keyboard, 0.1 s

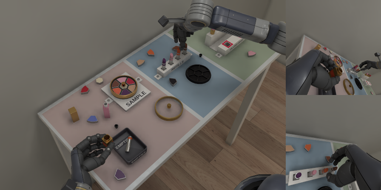R 132 702 810, 0 100 0, -14 0 99, 27, tips 15 26 124, 24 68 126, 7 68 126, -10 40 66, -21 39 60. L -102 682 388, 69 13 71, 72 -6 -69, 16, tips 16 -31 124, 21 -62 125, 4 -63 125, -12 -57 122, -28 -59 109. Base. Camera 1581, 0 78 63, 100 1 0

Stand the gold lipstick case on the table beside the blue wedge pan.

R> f7 s1 L> x15
